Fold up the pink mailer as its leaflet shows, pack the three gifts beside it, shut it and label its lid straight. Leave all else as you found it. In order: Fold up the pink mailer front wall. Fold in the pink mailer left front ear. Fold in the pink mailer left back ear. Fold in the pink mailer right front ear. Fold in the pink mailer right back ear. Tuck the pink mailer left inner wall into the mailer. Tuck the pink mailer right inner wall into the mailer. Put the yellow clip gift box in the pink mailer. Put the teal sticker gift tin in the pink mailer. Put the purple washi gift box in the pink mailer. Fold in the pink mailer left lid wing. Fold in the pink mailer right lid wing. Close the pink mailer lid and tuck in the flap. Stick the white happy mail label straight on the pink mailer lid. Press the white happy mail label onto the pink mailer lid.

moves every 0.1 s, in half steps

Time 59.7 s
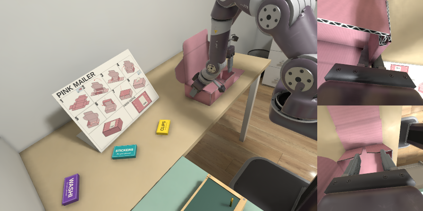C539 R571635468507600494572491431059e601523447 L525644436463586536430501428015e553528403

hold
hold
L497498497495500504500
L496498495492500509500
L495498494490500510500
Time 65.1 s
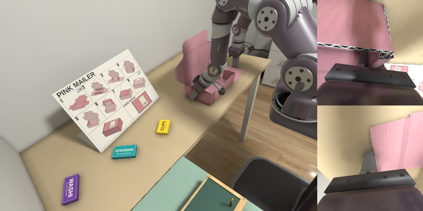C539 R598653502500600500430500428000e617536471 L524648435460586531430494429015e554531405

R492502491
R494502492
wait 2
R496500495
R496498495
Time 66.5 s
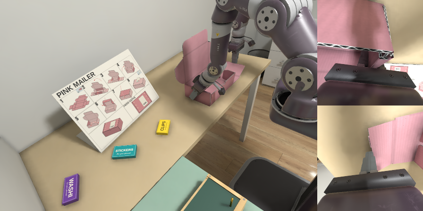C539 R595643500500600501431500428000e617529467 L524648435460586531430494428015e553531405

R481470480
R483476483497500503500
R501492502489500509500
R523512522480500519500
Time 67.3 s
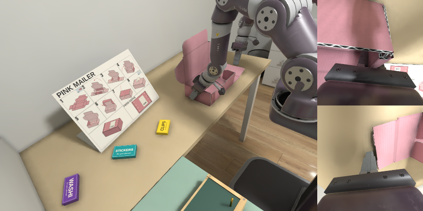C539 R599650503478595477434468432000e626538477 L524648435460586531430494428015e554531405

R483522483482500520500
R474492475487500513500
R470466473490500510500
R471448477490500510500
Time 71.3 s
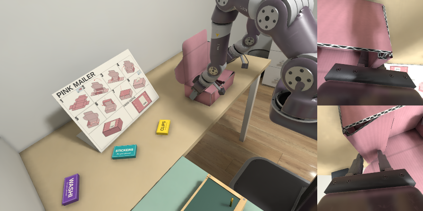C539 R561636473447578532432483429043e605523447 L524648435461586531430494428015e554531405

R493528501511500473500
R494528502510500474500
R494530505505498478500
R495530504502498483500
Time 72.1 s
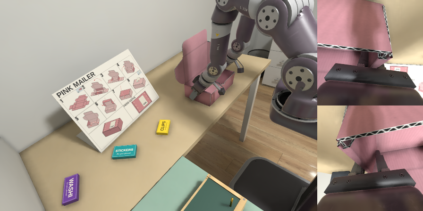C539 R561645475462586536431500427029e598529445 L524648435461586531430494428015e553531405

R509514508502502499495
R513510510503502497490
R515504511505502496477
R515502511505500493500
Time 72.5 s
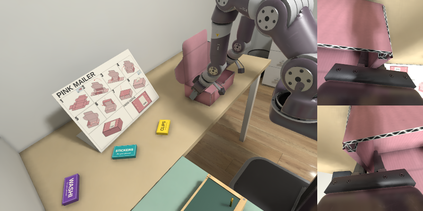C539 R563645476462585536431501427020e599529446 L524648435461586531430494428015e554531405

R512500511510500490500
R509500508511502488500
R507500505508502491500
hold
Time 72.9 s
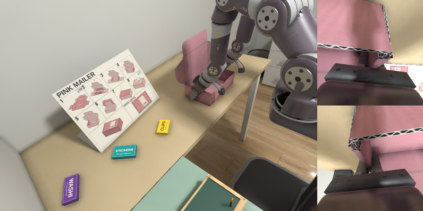C539 R564645477466585539431506428014e598529445 L524648435461587531430494429015e554531405

hold
R504508505505500496504
R504516505
R504526505
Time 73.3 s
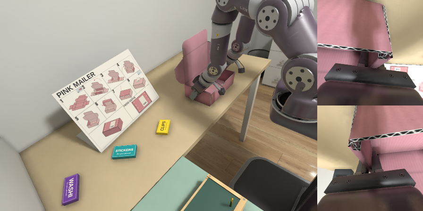C539 R564645477466585540432507428015e598529445 L524648435461587531430494429015e554532405

R505534506502502499500
R505540506500502497504
R507544505
R505536506
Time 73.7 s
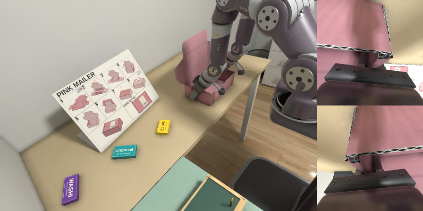C539 R564649477467586539431506428016e597532446 L524648435461587531430494429015e554532405

R505528506503500497500
hold
hold
hold
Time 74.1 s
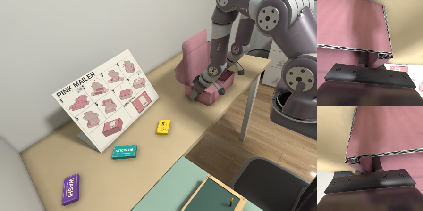C539 R564649477467586539431506428015e597532446 L524648435461587531430494428015e554532405

R497510505497500505521 L492504506506498501521
R491494505492500509500 L489488512512498495500
R491468505495500509500 L489462515510498497500
R494444502 L495444507
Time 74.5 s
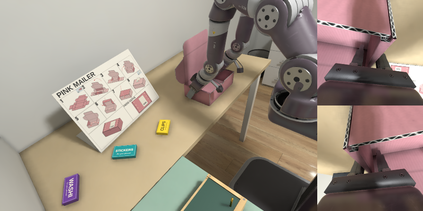C539 R562645478463586535431499428036e599530447 L522644437463586535431500428036e553529402

R502454499 L502454499
R503480497
hold
hold
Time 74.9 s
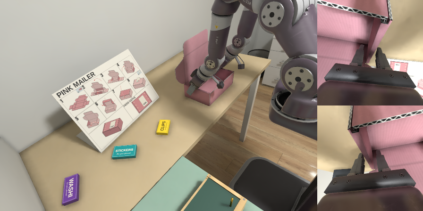C539 R562641478462586536431500428036e601525445 L523640437463586535431500428036e554524400

hold
hold
R505496496 L503498495
R505496496 L502498493
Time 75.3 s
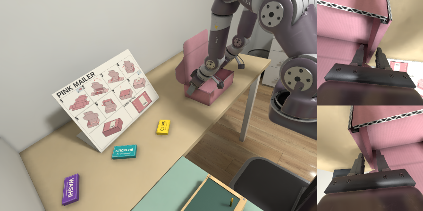C539 R563641478462585536431500428036e601525445 L523640436463586535431500427036e554524400

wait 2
R502500499
hold
R502496499 L502496499
R502486499e497488500 L502486499e497488503
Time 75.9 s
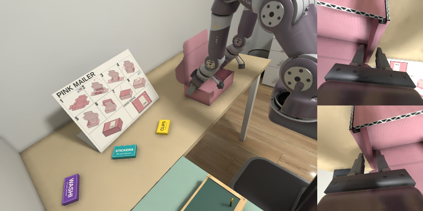C539 R563640477462585536431500428036e602525445 L523639436463586535431500427036e554524400

R502468499e497470500 L502470499e497472503
R502454499e496456501 L502454499e497456503
R502448499e498450501 L502446499e498450501
R502448499e500450500 L502446499e498450501
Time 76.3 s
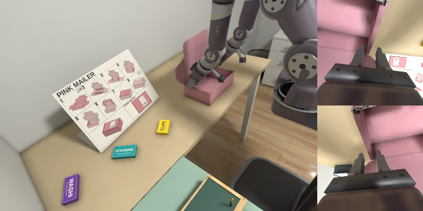C539 R563631477462585536431500428036e602516445 L523630436463586535431500427036e554515400

R502454499e497456500 L502456499e497458503
R502468499e496470501 L502470499e497472503
hold
hold
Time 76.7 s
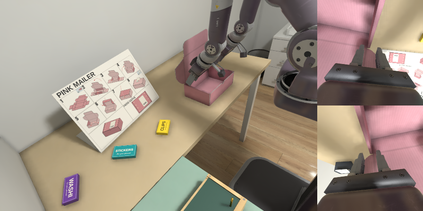C539 R563626477462586536431500428036e601510446 L523625436463586535431500427036e554509401

hold
hold
hold
R542490501505484506504 L502494480504508492506
R583484504509466514500 L505492459503514482514
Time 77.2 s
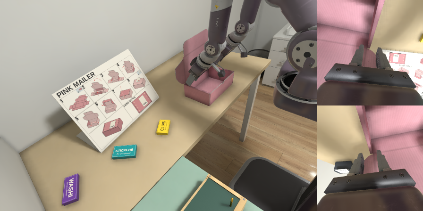C539 R563626478462585536432500427039e603509447 L523625436463586536431500428038e553508399

R604480500507458518500 L509488441488510476500
R598480497505460519500 L509488438473504476509
R576484497504468515500 L505492452472500482500
R551490499503478510500 L500496469479500487500
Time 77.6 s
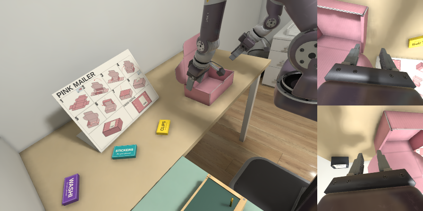C539 R584621478442577525456497410040e621508459 L525623424481595526427504432059e549503392

R537492501504484507500 L495494478484500490500
R534492498502486506500 L494498474485500491500
R536492496502486506500 L496498470485498491500
R543490499504484507500 L499498470485500489511
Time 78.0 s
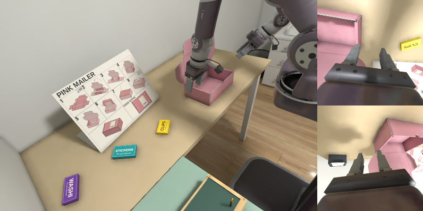C539 R592620478435574520467496406040e631508464 L524623419487598515428501431059e547502391

R567486499505474512500 L492496462479500481500
R590482499506464516500 L482500453474500478513
R604480497508458519500 L470506447480500485500
R598482497508460516500 L458510452492500496512
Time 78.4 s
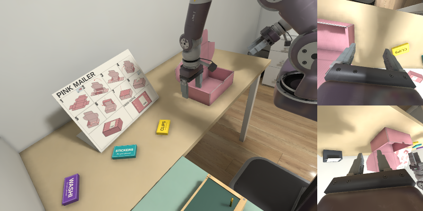C539 R608616478425565507490498401040e653510471 L520623410500600501428501431082e541503389

R561488496505476509500 L449514459
L441516466500504500500
R499498498500498500500 L442514467500524500500
L448510468500544500500
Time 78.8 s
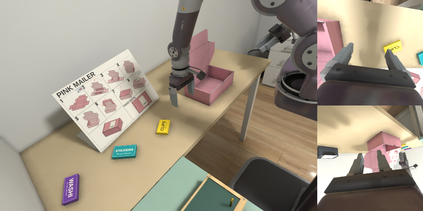C539 R616615478421562500500500400040e662511472 L509626403501600501423501436094e534507384

L455506467500554503500
R503498497 L455504467500554503500
L455504467500554503500
L455506467498554501500
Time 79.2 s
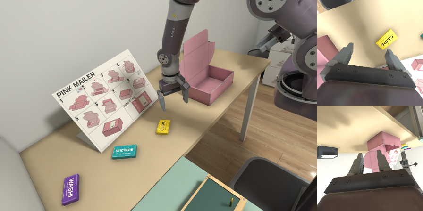C539 R616615478421562500501500400040e662510472 L500627397500600501405500470094e528510379

L452506467500554500500
L452506467500554500500
L455506467500556503500
L460506471500550503500
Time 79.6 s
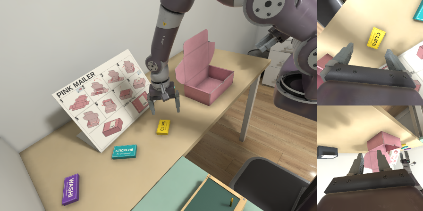C539 R616615478421562500501500400040e662511472 L490629390500600501400500509094e523513374

L476502481500530500500
hold
hold
L500498500500500503500
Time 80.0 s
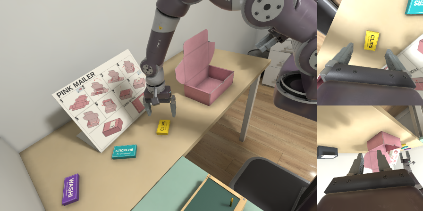C539 R616615478422562500501500400040e662510472 L486629388501600501402500522094e521515373

hold
L500508500500500500496
L498546504500498500500
L496582508498496501496
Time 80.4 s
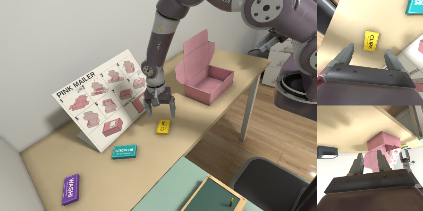C539 R616615478421562500501500400040e662510472 L486633388500600500402500522090e520518374

L499590506
L501574502501500502496
L502552499
L500534497501500502496
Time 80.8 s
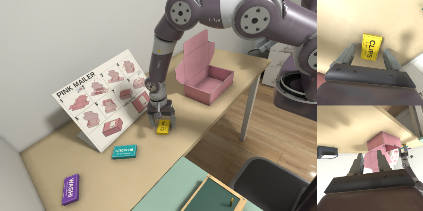C539 R616615478422562500501500400040e662510472 L485648390500600500402500521082e516531376

hold
L502504499500500500496
hold
L502498499500500500496
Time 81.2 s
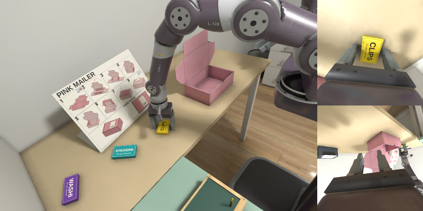C539 R616615478421562500501500400040e662510472 L486651389500600500402500521074e515533376

hold
L502498499500500500496
hold
L502498499500500500496
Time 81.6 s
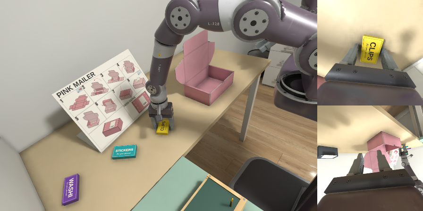C539 R616615478421562500501500400040e662510472 L486651389500600500402500521066e515533376

hold
L500498497501500502496
hold
L500498500500500500496
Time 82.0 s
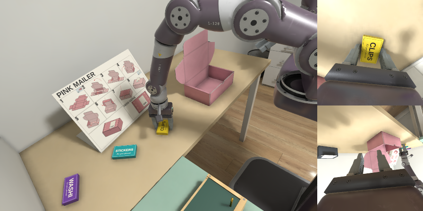C539 R616615478421562500501500400040e662510472 L486651389499600500402499521058e515533376

hold
L502500499500500500496
hold
L500498497500500500496
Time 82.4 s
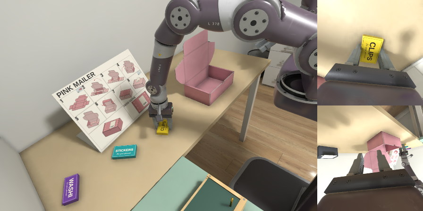C539 R616615478421562500501500400040e662510472 L486651389499600500402499521050e515533376

hold
L500498500500500500496
hold
L502498499500500500506
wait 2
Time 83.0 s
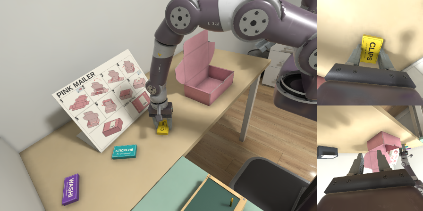C539 R616615478421562500501500400040e662510472 L486651389500600500402500521049e515533376

L502484499
L503466500
L513430510500496500500
L528402521500492500500
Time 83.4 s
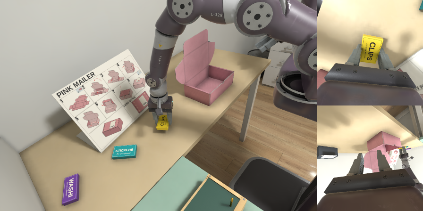C539 R616615478422562500501500400040e662511472 L487641391499600500402499519049e517526376

L545396536500480500500
L561412549502468499500
L579446562500462497500
L592476574500460497500
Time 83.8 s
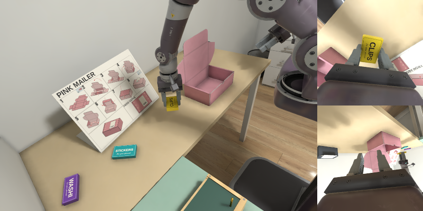C539 R616615478421562500501500400040e662511472 L501626402499600500400499497049e529511381

L599494579500460497500
L599500579502460499500
L597500581502460499500
L595500585502460499500
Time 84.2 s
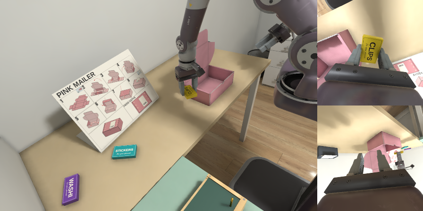C539 R616615478422562500501500400040e662510472 L518626416498600499404498472049e541509393

L592500587502462499500
L589500590502462499500
L586500592503460497500
L587500594503460497500
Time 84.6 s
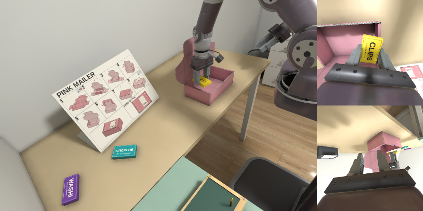C539 R616615478422562500500500400040e662510472 L538626437499600499417499444049e554511403

L586500592502460499500
L585506591502462499500
L575530578503476500500
L561562561
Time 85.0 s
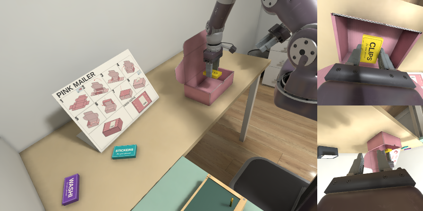C539 R616615478421562500500500400040e662510472 L553631455498600499431498428049e565518413

L535594533503498497500
L513608510
L502588499
L500552497
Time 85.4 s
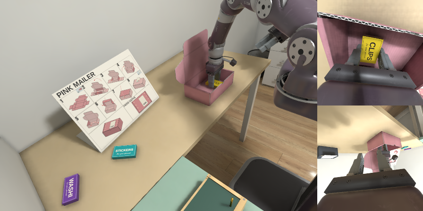C539 R616615478422562500501500400040e662510472 L556649459500600500431500428049e566535419

L500522497
hold
hold
hold
L499498498
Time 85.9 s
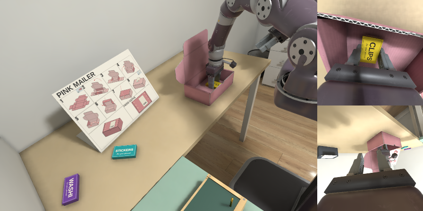C539 R616615478421562500501500400040e662510472 L556650458500600500431500428049e566537420

hold
hold
hold
hold
L500498497500500500514
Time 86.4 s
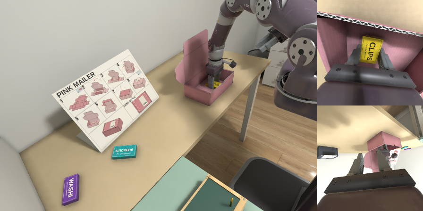C539 R616615478421562500501500400040e662510472 L556650459500600500431500428054e566537420

hold
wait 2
L500496497
L500486497
L502462496
